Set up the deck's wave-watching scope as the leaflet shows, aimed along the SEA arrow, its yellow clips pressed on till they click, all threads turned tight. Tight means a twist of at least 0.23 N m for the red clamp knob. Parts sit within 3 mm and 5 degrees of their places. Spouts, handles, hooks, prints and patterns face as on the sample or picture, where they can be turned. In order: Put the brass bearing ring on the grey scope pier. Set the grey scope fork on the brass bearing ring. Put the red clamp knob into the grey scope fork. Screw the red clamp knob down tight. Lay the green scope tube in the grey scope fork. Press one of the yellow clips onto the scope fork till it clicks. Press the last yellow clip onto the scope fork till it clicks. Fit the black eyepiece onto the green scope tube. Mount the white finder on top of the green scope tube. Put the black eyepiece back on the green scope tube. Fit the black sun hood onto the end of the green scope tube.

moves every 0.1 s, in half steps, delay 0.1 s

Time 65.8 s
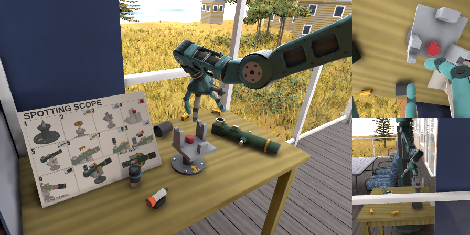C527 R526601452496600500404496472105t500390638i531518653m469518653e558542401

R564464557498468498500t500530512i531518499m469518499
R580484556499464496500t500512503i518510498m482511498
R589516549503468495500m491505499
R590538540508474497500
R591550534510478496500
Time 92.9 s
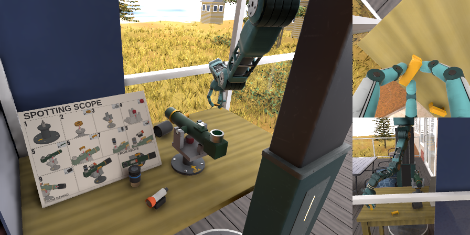C527 R566634554500600499442500419028t500483655i521512653m479512653e560572474

hold
hold
R500498500
R500496500
hold
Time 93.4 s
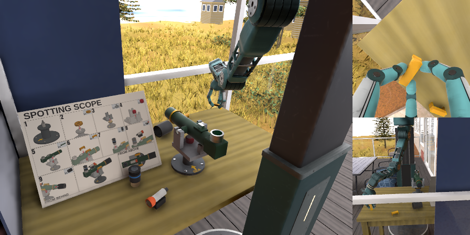C527 R566634554500600499442499419028t500483655i521512653m479512653e560572474

hold
hold
B498500500
B491500500
B481500500
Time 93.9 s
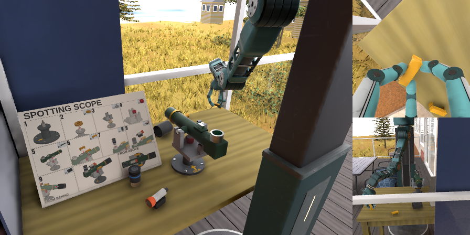C527 R566634554500600499442499419028t500483655i521512653m479512653e561572474

B470500500
B460500500
B452500500
B445500500
B439500500
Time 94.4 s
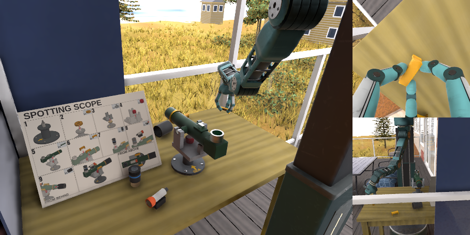C527 R578634534500600499442499419028t500483655i521512653m479512653e573572455

B435500500
B433500500
B431500500
B430500500
B432500500
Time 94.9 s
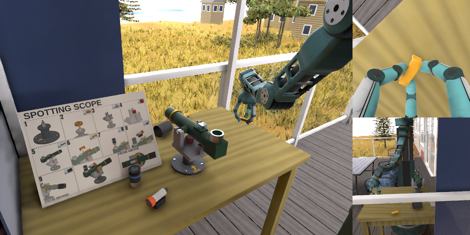C527 R597634504500600499442499419028t500483655i521512653m479512653e592572424

B436500500
B441500500
B447500500
B454500500
B463500500
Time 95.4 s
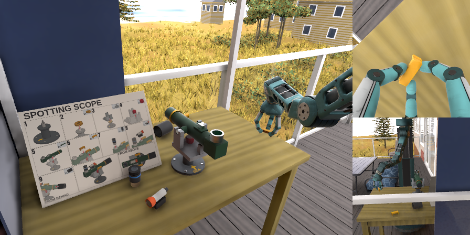C527 R612634480500600499442500419028t500483655i521512653m479512653e606572402

B473500500
B483500500
hold
hold
hold
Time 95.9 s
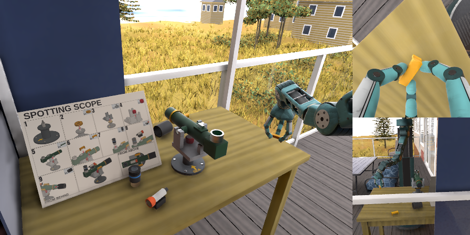C527 R618634471500600499442500419028t500483655i521512653m479512653e612572391

hold
hold
hold
R460480492500504500500
R417462489498510498500
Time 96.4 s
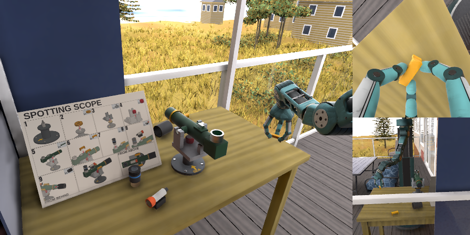C527 R615633471500600499441499419028t500483655i521512653m479512653e611572391

R399454488497512496500
R400452486498512498500
R402452481498512498500
R403452479498512498500
R405452479498512500500
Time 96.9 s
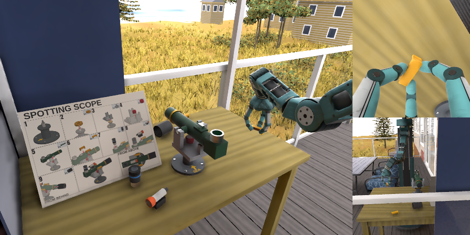C527 R589620466502600498432500426028t500483655i521512653m479512653e597568393

R405452477498512500500
R407450474500510498500
R408448472500510498500
R408448470500512500500
R408448470500512500500
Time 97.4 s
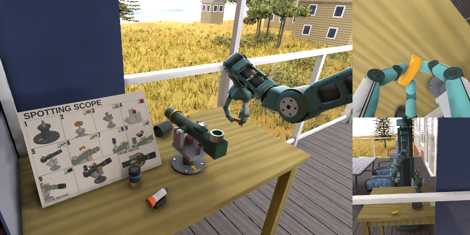C527 R564607460502600498425500434028t500483655i521512653m479512653e583561394

R410452468500512500500
R409454464500512500500
R409460460502512500500
R410468456502512500500
R418490456502510500500
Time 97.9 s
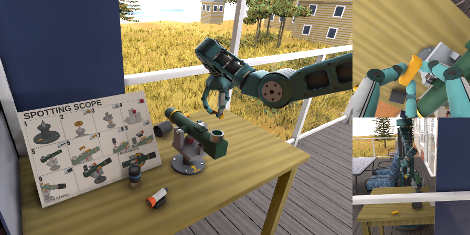C527 R539595450503600499418502443028t500483655i521512653m479512653e567549392

R433510462502508500500
R462514476
R487506492500502502500
hold
hold
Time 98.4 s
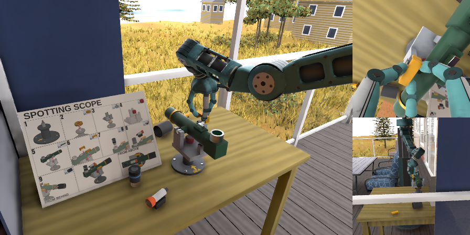C527 R530597444503600500416502446028t500483655i521512653m479512653e561545390

hold
hold
R498508502
R499516504
R501518504
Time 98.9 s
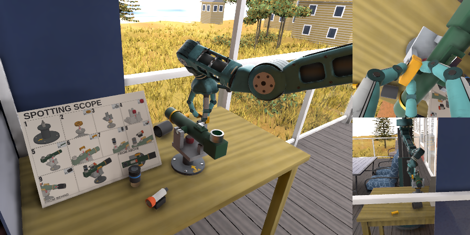C527 R530599445503600500416502446028t500483655i521512653m479512653e561545390

R501518504
R500518502
R498516500
R498508498
R500502500500500498500
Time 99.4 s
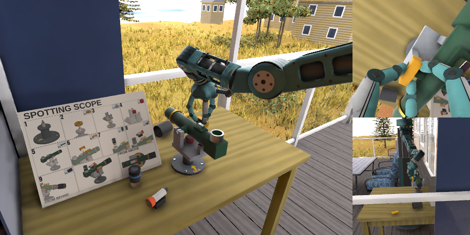C527 R530603445503600500416502446028t500483655i521512653m479512653e561544390

hold
R500500500
hold
hold
Rt500495498
hold
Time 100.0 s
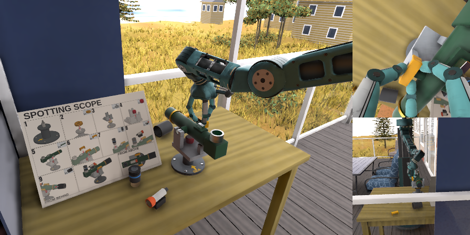C527 R530603445503600499416502446028t500482655i521512653m479512653e561544391

R500500500t500495499i496498499
Rt500495498i498499499m502498499
Rt500494499i500499500m500499500
Rt500491500i500499500m499499500
hold
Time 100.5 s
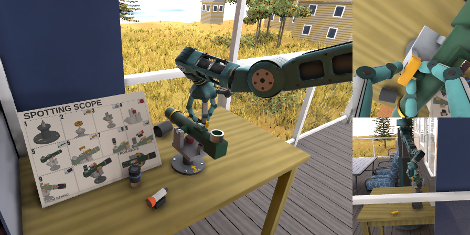C527 R529603445503600499416502446032t500474652i520512653m480511652e561544390

hold
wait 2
R500500500t500494501
R498496498
R498488498
R500480500
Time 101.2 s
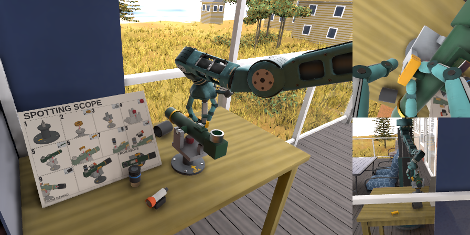C527 R529602445503600500416503446039t500463654i520512653m480512652e561543390

R502478500
R507480503t500501500
R518490513t500503499
R529500520
R523502515t500503499
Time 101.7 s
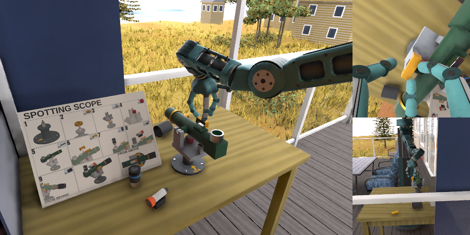C527 R532598446503600500416503446038t500464654i520511653m480512652e563545391

hold
hold
hold
hold
hold
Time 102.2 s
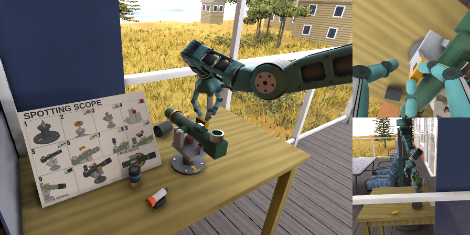C527 R534598448503600500416502446037t500466653i520511653m480512652e563546392

R498506498
R493512497
R494516499
R498520498
R500526500i501501501m498501501
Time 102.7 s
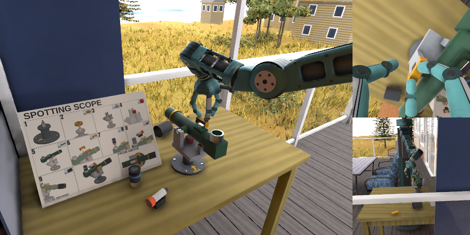C527 R533600447503600500416502446035t500466653i519511652m481511651e563545392

R500530500i502501501
R500532500i501500501m499500501
R500528500
R500516500
R500504500
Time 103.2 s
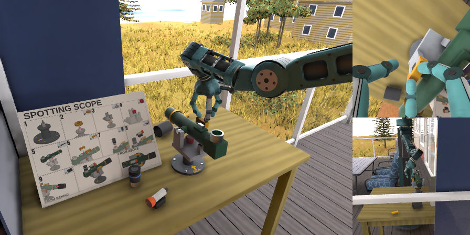C527 R533600447502600500416502446035t500466653i519511651m481511651e563545392

R502496502
R504492501
R506492501
hold
hold
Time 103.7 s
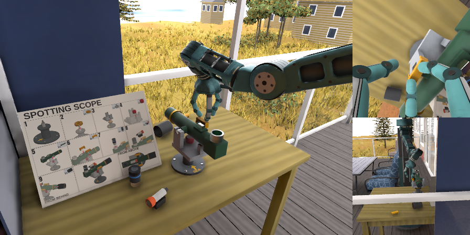C527 R534599448503600499416502446036t500466653i519511653m481511652e563546392

hold
hold
hold
R525490504502504502500t500502500i508505500m492505501
R554486508503506504500
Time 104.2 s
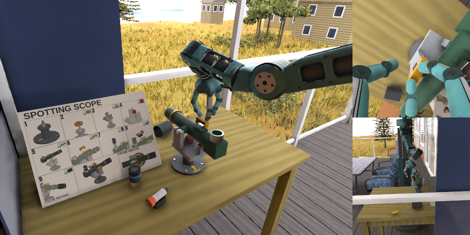C527 R534598448503600500416503446036t500466653i520511653m480511652e564547391

R571506503503506506500m493504500
R576532494503506504500
R570552481
R558560472500504498500
R553564465498504498500
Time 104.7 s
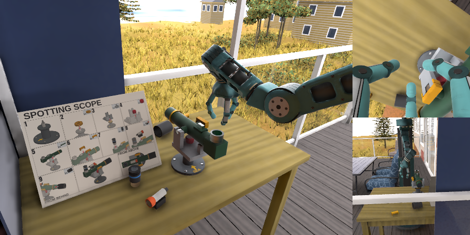C527 R552605446500600502413501451047t500468653i527516653m472516652e578565386

R547560464495502497500
R531538477
R511512492
hold
hold
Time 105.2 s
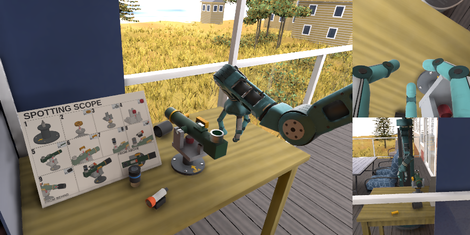C527 R560615440502600500412501452047t500468653i528516653m472516652e583571381

hold
B501500500
B505500500
B514500500
B524500500
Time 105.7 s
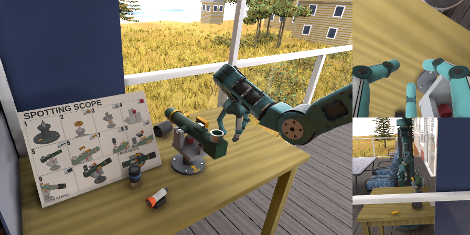C527 R560614440502600500412502452047t500468653i528516653m472516652e583571381

B535500500
B543500500
B551500500
B557500500
B563500499
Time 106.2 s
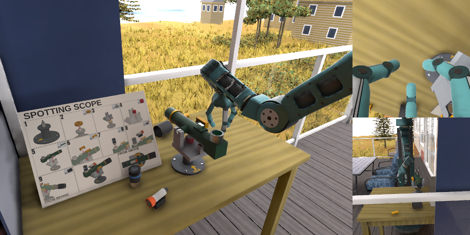C527 R548614459502600500412502452047t500468653i528516653m472516652e569571403

B567500499
B569500499
B570500500
B569500500
B566500500
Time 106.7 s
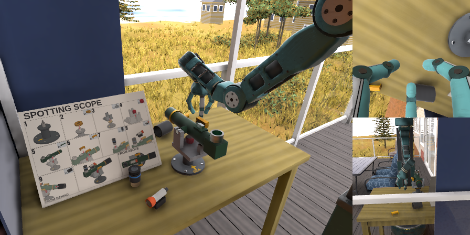C527 R529615490502600500412502452047t500468653i528516653m472516652e550571434

B562500500
B557500500
B550500500
B542500500
B534500500
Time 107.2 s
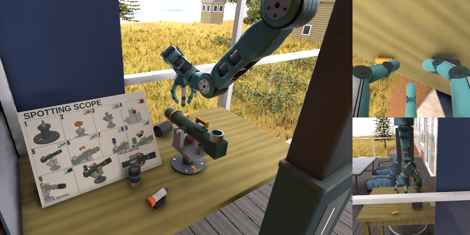C527 R512615517502600499412502452047t500468653i528516653m472516652e534571459

B524500500
B514500499
hold
hold
hold
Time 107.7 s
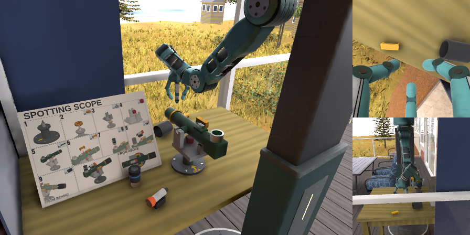C527 R508615524502600499412502452047t500468653i528516653m472516652e531571465

hold
hold
hold
hold
hold
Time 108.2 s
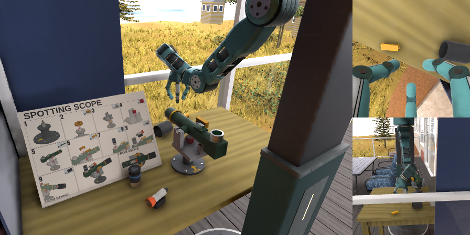C527 R508615524502600500412502452047t500468653i528516653m472516652e531571465

R522520513502502502500
R541544530505506503500
R549556539505508503500
R547556541502508502500
R537556541498506500500
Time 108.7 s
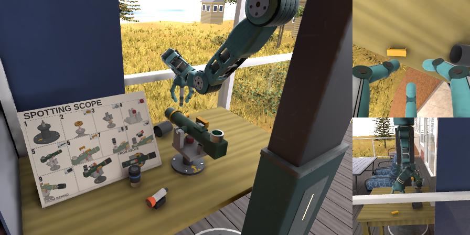C527 R516623530500600502410501456047t500468653i528516653m472516652e536572467

R524554537496504501500
R511534520
hold
R500500500
hold
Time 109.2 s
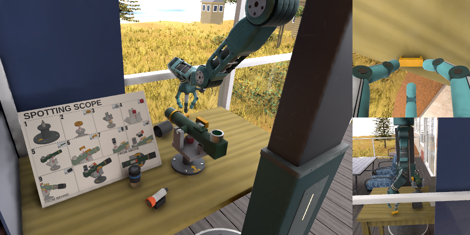C527 R520633536500600500409500458047t500468653i528516653m472516652e537569471

R500504500
R500526500
R500550500500502500500
R500556500
R500548500
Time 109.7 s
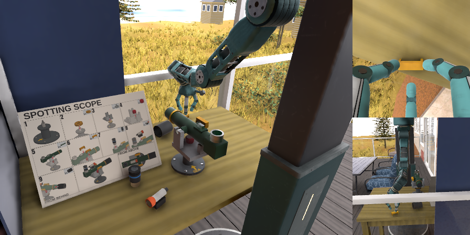C527 R521640536500600500409500459047t500468653i528516653m472516652e536567473

R500528500
hold
hold
hold
Rt500508499i495497500m504498501
hold
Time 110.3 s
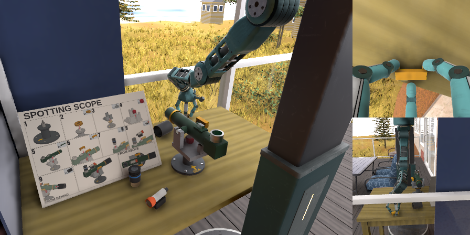C527 R521645536500600500409500459047t500468653i528516653m472516652e535566474

Ri495497500m504498501
Ri496498500m504498501
Rm504498501
Rm504498501
Rm504498501
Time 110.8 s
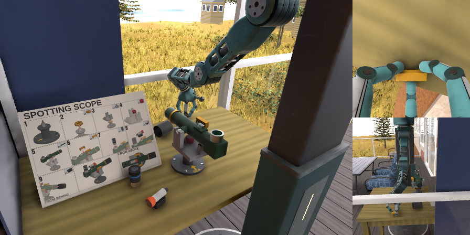C527 R521645536500600500409500459033t500476652i521512653m478513654e535566474

Rm504497501
Rm505497500
Rm506496499
Rt500500501m507496498
Rt500501501m508496497
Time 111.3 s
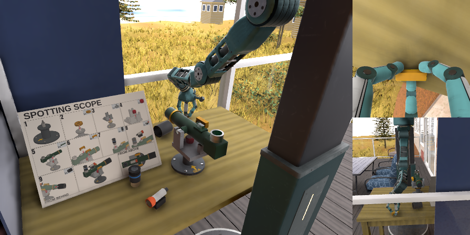C527 R521645536500600500409500459029t500476652i521512653m483510655e535566474

R500494500i498499499
R500462500t500502500
R500432500i497498499
R500446498t500503499
hold
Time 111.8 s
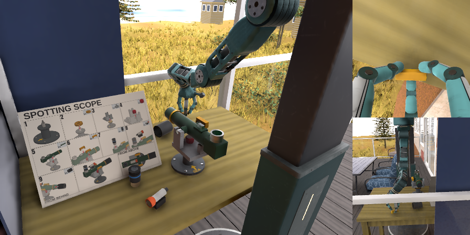C527 R520635536500600500409500459028t500476653i521512652m483510655e537569471

R500498500
hold
hold
hold
R493470481500492500500
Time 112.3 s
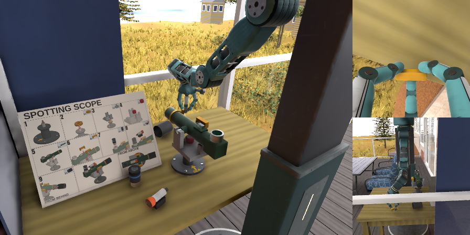C527 R520634536500600500409500459028t500477653i520512653m483510655e536569471

R486440462498484502500
R480428451498480502500
R478428449496478503500
R475430447496478503500
R478436451498480502500
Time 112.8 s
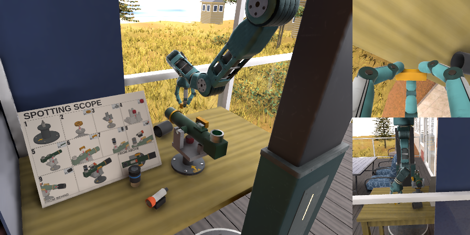C527 R517621527498600499415498447028t500477653i520512653m483510655e537575463

R485462468498486502500
R494486489
hold
hold
hold
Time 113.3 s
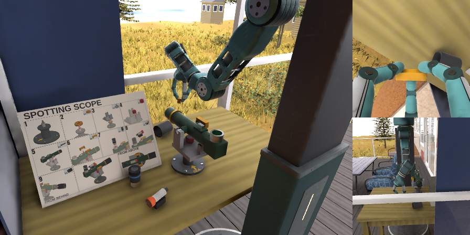C527 R513612520497600498421496439028t500477653i520512653m483510655e537576460

hold
B498500500
B490500500
B480500500
B469500500
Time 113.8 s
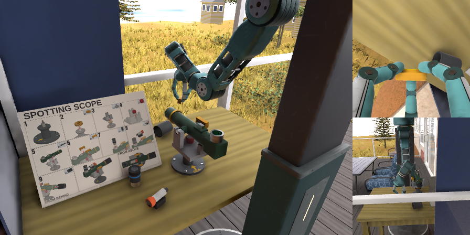C527 R514612518497600497421496439028t500477653i520512653m483510655e539576457

B459500500
B450500500
B443500500
B438500500
B434500501
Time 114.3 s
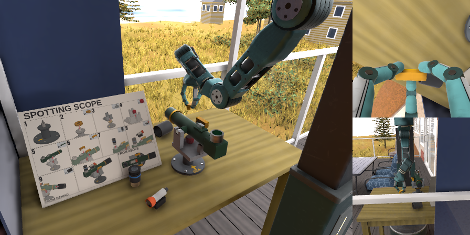C527 R528612497497600498421496439028t500477653i520512653m483510655e553576434

B432500501
B431500500
B432500500
B436500500
B441500500
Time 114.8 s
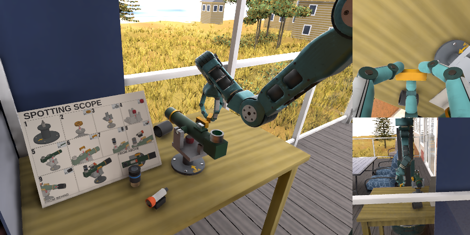C527 R547612466497600498421496439028t500477653i520512653m483510655e572576403

B447500500
B455500500
B464500500
B474500500
B484500500
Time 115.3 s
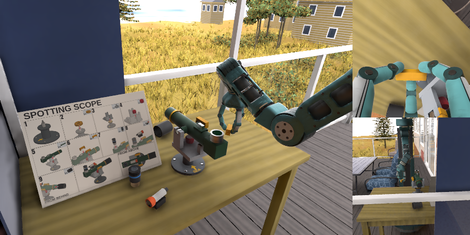C527 R560612445497600498421496439028t500477653i520512653m483510655e584576384

hold
hold
hold
hold
hold
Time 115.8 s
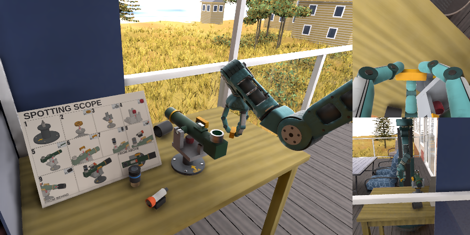C527 R561612443497600498421496439028t500477653i520512653m483510655e585576383

hold
hold
hold
R472464504498484500500
R444426505498468502500
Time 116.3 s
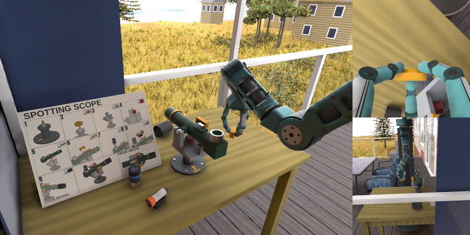C527 R561611443497600497422496438028t500477653i520512653m483510655e584575384

R430412505498462502500
R430422503498462502500
R423432502498460502500
R419446499501460504500
R412460496503460504500
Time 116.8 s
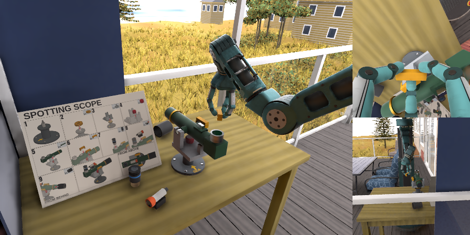C527 R542591444497600495448494415028t500477653i520512653m483510655e571565390

R409472490505462503500
R414488479505462503500
R420502470505462503500
R428516465505462503500
R437528461505462503500
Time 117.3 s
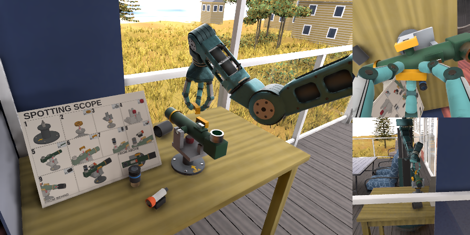C527 R519587439496600497482496402028t500477653i520512653m483510655e562561386

R449548462502466502500
R462560468500472502500
R479544481500484502500
hold
R500500500
